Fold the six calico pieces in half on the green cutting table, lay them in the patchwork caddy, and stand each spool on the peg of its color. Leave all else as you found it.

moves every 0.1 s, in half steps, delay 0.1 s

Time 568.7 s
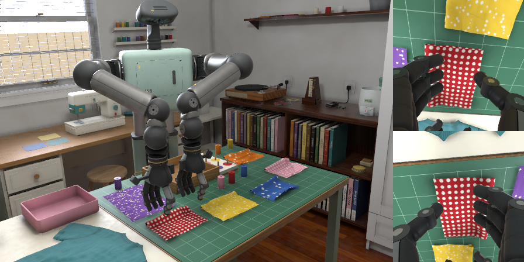C515 R466631506500600501433500574042t500469645i523528647m500529646r477529647e409529544 L492632531500600500567500426042t500531645i523471647m500471647r477471646e537530581

hold
B497498501
B490493505
L498498504498500500500 B479486512
B468478518
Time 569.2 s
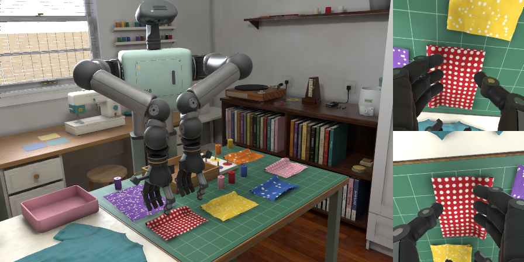C515 R465632509499600501432499573042t500469645i523528647m500529646r477529647e407529547 L491633534500600500568500427042t500531645i523471647m500471647r477471646e534530586

R493494509498500498500 B458472522
R491494507 B453468524
B449465527
B448464528
B451466526
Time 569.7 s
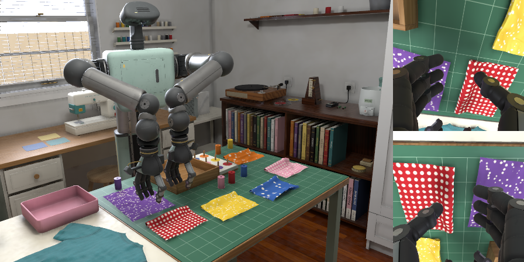C515 R453631533500600500425500566042t500469645i523528647m500529646r477529647e393529562 L476632560500600500575500434042t500531645i523471647m500471647r477471646e517530613

L502500500 B455469524
B462474521
B471480516
B481487510
hold
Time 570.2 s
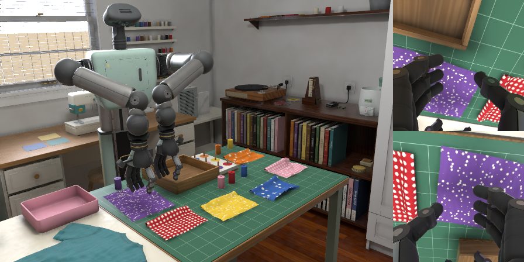C515 R445631545501600500421501561042t500469645i523528647m500529646r477529647e383529572 L466632574500600500579499439042t500531645i523471647m500471647r477471646e502530632

hold
hold
hold
hold
hold
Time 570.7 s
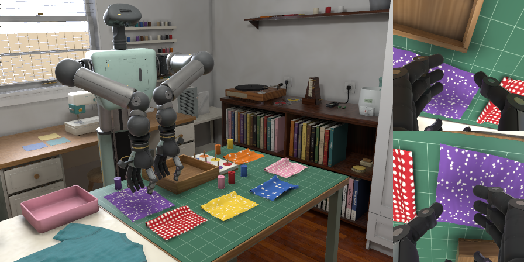C515 R447631545500600500421500561042t500469645i523528647m500529646r477529647e383529572 L467632574500600500579500439042t500531645i523471647m500471647r477471646e503530632

hold
hold
hold
hold
R492498503t500499500i500502500m500502500r500501500 L494498503t500501500i500498500m500498500r500498500
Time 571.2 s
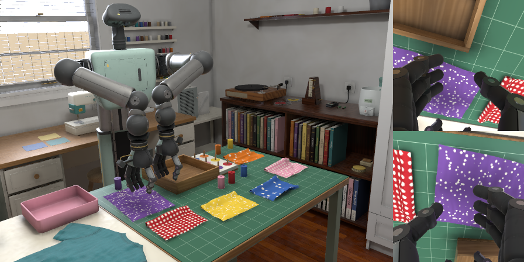C515 R446631545500600500421500561042t500469645i523529647m500529646r477529647e383529572 L467632574500600500579500439042t500531645i523471647m500471647r477471646e503530632

R486496502500502500500t500495500i500506500m500505500r500505500 L486498502500502500500t500505500i500494500m500494500r500494500
R478498499500504500500t500492500i500509500m500509500r500508500 L480498498500506500500t500508500i500491500m500491500r500491500
R472500499500504500500t500489500i500511500m500511500r500511500 L475498497500506500500t500511500i500489500m500489500r500489500
R468500500500506500500t500488500i500512500m500512500r500512500 L471500497500506500500t500512500i500489500m500488500r500489500
R466500502500506500500t500487500i500512500m500512500r500512500 L470502498500508500500t500513500i500488500m500488500r500488500
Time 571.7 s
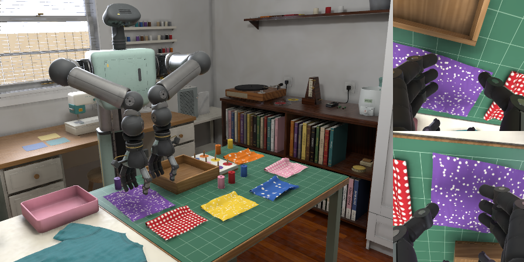C515 R440631545500600500423500564063t500460645i523540647m500540647r477540647e377529571 L462632573500600500577500436063t500541645i523460647m500460647r477460646e499530630

R464500504500506500500t500487500i500512500m500512500r500512500 L470504500500508500500t500513500i500488500m500488500r500488500
R466502506500506500500t500489500i500509500m500509500r500510500 L472504501498508500500t500510500i500491500m500491500r500491500
R471502508500508500500t500493500m500506500 L476504503498508500500t500507500
R473504509500508500500 L478504505500508500500
R475506511500506500500 L480506504500508500500
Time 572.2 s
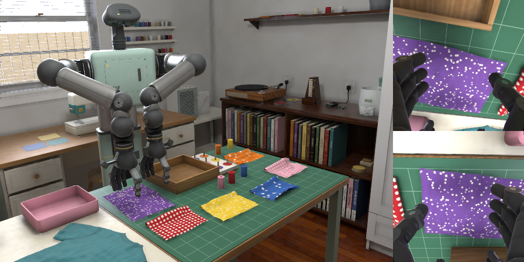C515 R431633546501600500428500569089t500446645i523552647m500553647r477553647e368529569 L454634573500600500571500429089t500554645i523448647m500448647r477448647e494531628

R475506511500506500500 L483508506500508500500i500499500r500499500
R477506513500508500500 L487508508500508500500
R482506516500508502500 L489510509500508500500
R484508518500508502500 L491512511500508500500
R488508518498508500500 L493514513500508500500
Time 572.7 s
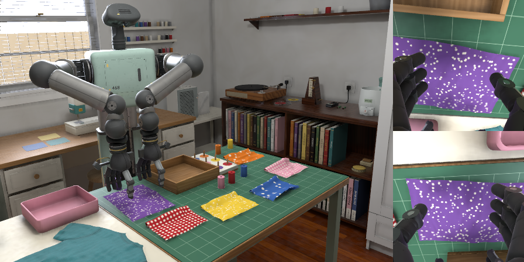C515 R426635549500600500432500574089t500446645i523552647m500553647r477553647e362530568 L451637574500600500566500425089t500554645i523447647m500447647r477447647e492533627

R488510520500508500500 L494524515500510502500
R490516521500508500500 L496536517500510502500
R491530525500510502500 L500538514500506502500
R493542527502510502500 L501532510
R496540521 L501524506500502500500
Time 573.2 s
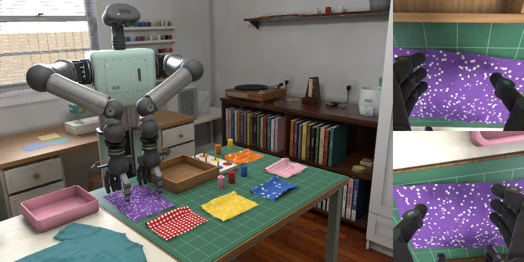C515 R423642554499600501439499579089t500446645i523552647m500553647r477553647e360534568 L450645577499600501561501421089t500555645i523447647m500447647r477447647e493538627

R499530510 L500520504
R500522504 L500518502
R498520504 L500514502
R500516502 L500512502
R500512502 L500510504
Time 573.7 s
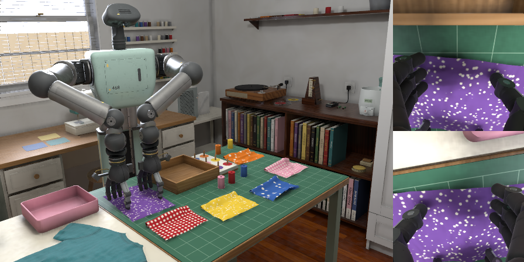C515 R423649555500600501439499579089t500446645i523552647m500553647r477553647e361539568 L450650577499600501560501420089t500555645i523447647m500447647r477447647e491541626

R500510502 L500506504
R500506504 L500502502
L500502502
R500502502
Rr500500499
hold
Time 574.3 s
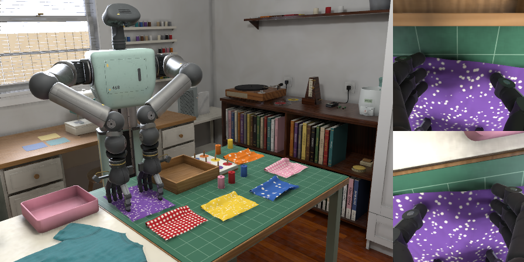C515 R423650555500600501439500580089t500446645i523552647m500553647r477553646e361540568 L450651577499600501560501420089t500555645i523447647m500447647r477447647e491542626

hold
Rt500505500i500497500m500497500r500498500 Lt500496500i500503500m500503500r500503500
Ri500496500m500495500r500494500 Lt500495500i500504500m500504500r500505500
Ri500496500
Ri500496500m500495500r500495500 Lt500495500i500505500m500505500r500505500
Ri500496500m500495500r500494500 Li500505500r500505500
Rt500504500i500495500m500495500 Li500505500m500505500r500505500
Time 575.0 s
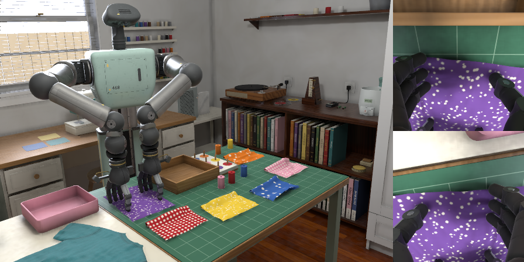C515 R423650555500600501439499580083t500447645i523547647m500548646r477546646e361540568 L450651577499600501560501420084t500552645i523450646m500450647r477454647e491542626

Rt500505500m500495500r500495500 Lt500496500i500505500m500505500r500505500
Rt500506500i500495500m500495500r500495500 Lt500495500i500505500m500505500r500505500
Ri500495500m500495500r500495500 Li500505500m500505500r500505500
Rt500506500i500495500m500495500r500495500 Lt500495500i500505500m500505500r500505500
Rt500506500i500495500m500495500r500495500 Lt500495500i500506500m500505500r500505500
Rt500506500i500495500m500495500r500495500 Lt500495500m500505500r500505500
Rt500506500i500495500m500495500r500495500 Lt500495500i500505500m500505500r500505500
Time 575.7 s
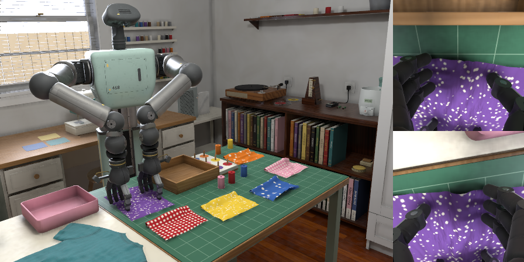C515 R423650555500600501439499579071t500452644i523540647m500541646r477539646e361540568 L449651577499600501560501420073t500548645i523457646m500457646r477460647e491542626

Rt500506500i500495500m500495500r500495500 Lt500495500i500505500m500505500r500505500
Rt500506500i500495500m500495500r500495500 Lt500495500i500505500m500505500r500505500
Ri500495500m500495500r500495500 Lt500495500i500505500m500505500r500505500
Rt500506501i500495500m500495500r500495500 Lt500495500i500505500m500505500r500505500
Ri500495500m500495500r500495500 Lt500495500i500505500m500505500r500505500
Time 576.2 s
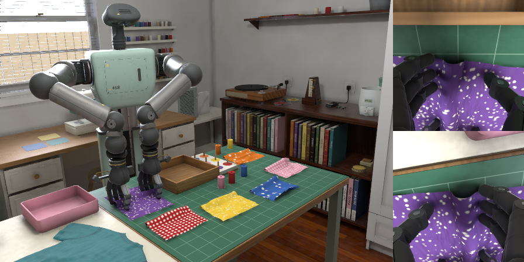C515 R423650555500600501439499579061t500456645i523534647m500535646r477534647e361540568 L449651577499600501560501420064t500544645i523461646m500462646r477463647e491542626

Rt500506500i500495500m500495500r500495500 Lt500495500i500505500m500505500r500505500
Ri500495500m500495500r500495500 Lt500495500i500505500m500505500r500505500
Ri500494500m500495500r500495500 Lt500495500i500505500m500505500r500505500
Rt500505500m500495500r500495500 Lt500495500i500505500m500505500r500505500
Rt500505500i500494500m500495500r500495500 Lt500495500i500505500m500505500r500505500
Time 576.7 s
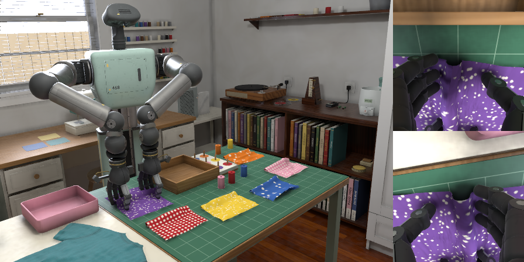C515 R423650555500600501439499579052t500459645i523527647m500529647r477530647e361540568 L449651577499600501560501420055t500540645i523465647m500468647r477467647e491542626

Rt500505500i500494500m500495500r500495500 Lt500495500i500505500m500505500r500505500
Rt500505500i500494500m500495500r500495500 Lt500495500i500505500m500505500r500506500
Rt500505500i500494500m500495500r500494500 Lt500495500i500505500m500505500r500506500
Rt500505500i500494500m500495500 Lt500495500i500505500m500505500r500506500
Rt500505500i500494500m500495500r500494500 Lt500495500i500505500m500505500
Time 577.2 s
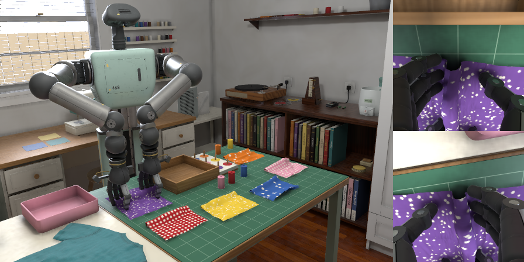C515 R423650555500600501439499579043t500462645i523519647m500522647r477529647e361540568 L449651577499600501560501420046t500537645i523470647m500474647r477470647e491542626

Rt500505500i500494500m500495500r500499499 Lt500495500i500505500m500505500r500506499
Rt500505500i500494500m500495500 Lt500495500i500505500m500505500r500502499
Rt500505500i500494500m500495500 Lt500495500i500505500m500505500
Rt500505500i500494500m500495500 Lt500495500i500501500m500505500
Rt500505500i500494499m500495500 Lt500495500m500505500
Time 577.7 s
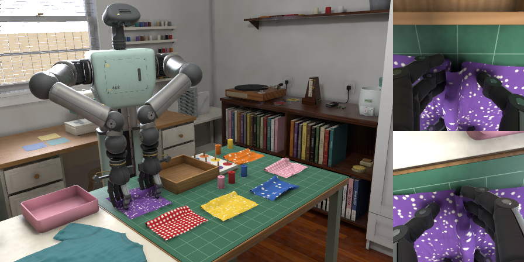C515 R423650555500600501439499579033t500464645i523512647m500515647r477527646e361540568 L449651577499600501560501420036t500534645i523472647m500481647r477473646e491542626

Rt500505500i500493499m500495500 Lt500495500m500505500r500499500
Rt500505500i500494499m500495500 Lt500494500m500505500
Rt500506500i500495500m500495500 Lm500505500
Rt500501500i500495500m500494500 Lt500499500i500501500m500505500
Ri500495500m500494499 Lm500505500
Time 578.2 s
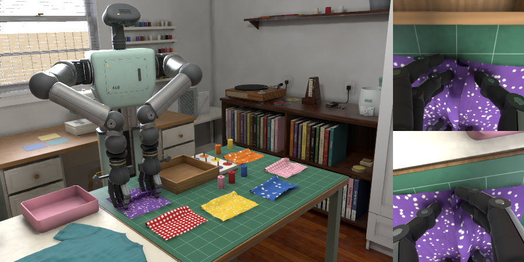C515 R423650555500600501439499579025t500467645i523503647m500511647r477527646e361540568 L450651577499600500560501420026t500531645i523471647m500488647r477472646e491542626

Rt500502499i500499500m500498499 Lm500505500
Rt500507499i500499499m500497498r500498500 Lm500505500
Rt500510498i500498498m500496498r500496499 Lm500506500
Lm500501499
Rt500509498r500497499 Lt500495499i500503500m500503499r500502500
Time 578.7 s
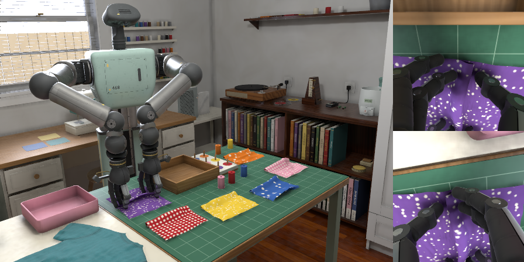C515 R423650555500600501439500579015t500473644i523500645m500505645r477524646e361540568 L449651577499600501560501420023t500532645i523472647m500491647r477472646e491542626

Ri500498500m500498500r500497500 Lt500491498i500504499m500504498r500504500
Rm500498500 Lt500490498i500505499m500505498r500504499
Rt500505499i500498500m500498500r500498500 Li500506498r500504499
Ri500498500m500497500r500498500 Lt500493498i500506499m500503499
Rt500504500i500498500r500498500 Lt500495499i500506500m500503500r500503500
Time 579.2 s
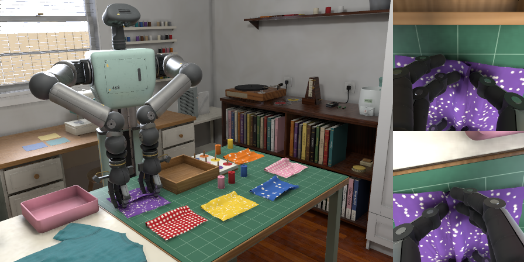C515 R423650555500600501439499579007t500478643i523498645m500503645r477521645e361540568 L449651577499600501560501420009t500523643i523475646m500496645r477476646e491542626

Rm500497500r500498500 Lm500503500
Rt500503500r500498500 Lt500497500i500506500m500503500r500503500
Rt500503500m500497499r500497500 Lm500504499
Rm500496499 Lt500497500i500506499r500502500
Rt500503500 Lt500496499i500505499m500504499r500502500
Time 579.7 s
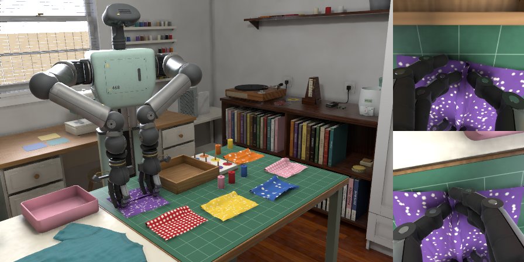C515 R423650555500600501439499579003t500481643i523496645m500502645r477518645e361540568 L449651577499600501560502420006t500521643i523479646m500497646r477480646e491542626

Rr500498500 Li500504499m500505499r500502500
Rm500496499 Lt500496499i500503500r500502500
Rt500502499
Rt500503499m500496499r500499500 Lm500506499
Rr500499500 Lt500495499i500501500r500501500
hold
Rt500505498i500498499m500494498r500498499 Lt500492497i500503499m500508497r500503499
Rt500506498 Lt500491497m500509497r500503499
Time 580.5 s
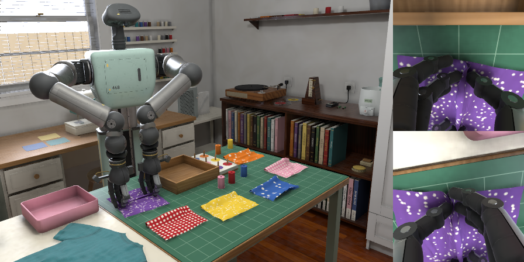C515 R423650555500600501439499579001t500483643i523496645m500501646r477515645e362540568 L449651577499600501560501420005t500520644i523484646m500497647r477483645e491542626

Rr500498500 Lt500491497i500503499r500503499
Lt500493498
Rt500506498 Li500502500r500502500
Ri500499499m500493497
Rr500499499 Lt500493498i500502500r500502500
hold
Rr500499500
Li500501500r500501500
hold
Lt500493497
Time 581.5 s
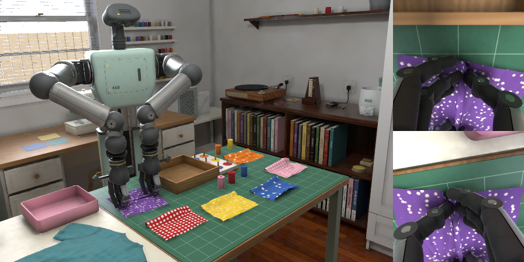C515 R423650555500600501439499579000t500484643i523494644m500501647r477512645e362540568 L449651577499600501560501420000t500515643i523490645m500499647r477489644e491542626

Li500501500r500501500
Rm500493498 Lt500493498
Rt500505499
R500500502r500501500 L502502502t500494498
R500498502i500500501 L502500500500500502500m500507497
R500494502502500498500 L500496500498500502500
R500492502r500499500 L500492500
R500488504502500498500r500499500 L498488502498500502500
R502486504m500494497 L498486504498500502500
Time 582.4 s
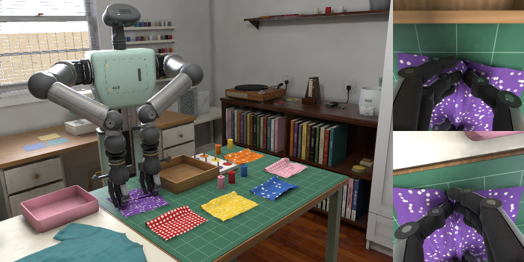C515 R423648555501600503439499579000t500484644i523495645m500501647r477513645e360539568 L449649576497600500560502420000t500515643i523490645m500499647r477489644e492541627

R502484504 L500486504
R502484502500500498500 L502484502498498502500
R504482500e502488500 L502482500
R504480498500500498500e502486500 L504480498498498500500
R506480497500498498500 L504480498
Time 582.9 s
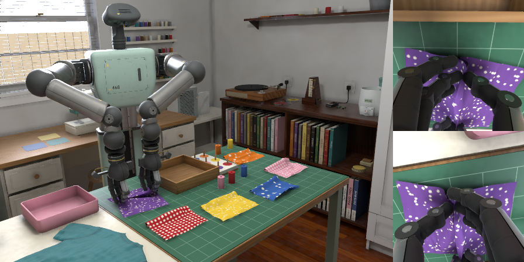C515 R424644555503600503439500579000t500484644i523495645m500501647r477512645e359536568 L449646576496600499561501421000t500515643i523490645m500499647r477489644e494538627

R504482498 L504482500498500500500
R504482498 L502484500
R504486498 L502486500498498500500
R502492500500500498500
hold
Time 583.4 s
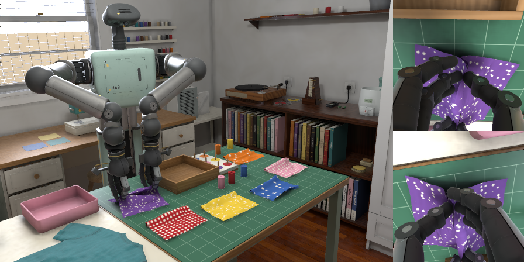C515 R425641554504600503438500579000t500484644i523495645m500501647r477512645e358534568 L450642575496600497562500421000t500515643i523490645m500499647r477489644e495536628

hold
hold
R502492500 L502492502
R504486498500498500500 L504486500
R508478497 L506478497500498500500
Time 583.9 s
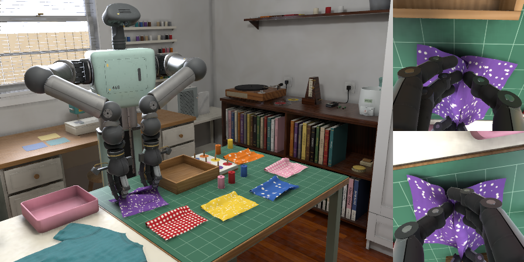C515 R425640553504600503438500578000t500484644i523495645m500501647r477512645e358534568 L450641575496600497562500421000t500515643i523490645m500499647r477489644e496536628

R509474495498498500500 L507472495e500480500
R511468491498498500500 L509468493498498498500
R511462491500496498500 L511464493498496498500
R513460490500496498500 L511462493
R513462488 L509462493498498500500
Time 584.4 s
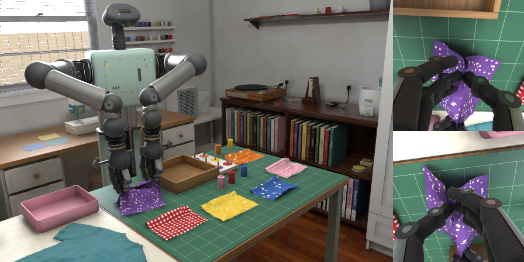C515 R428631550505600502436501577000t500484644i523495645m500501647r477512645e359529568 L453632572497600496564499423000t500515643i523490645m500499647r477489644e496530629

R513462488498498500500 L509462493498496500500
R513464490498496498500 L511462493
R513462490 L511462491498498498500
R511462489500498500500 L509464493498498498500
R511464489498498500500 L509466493
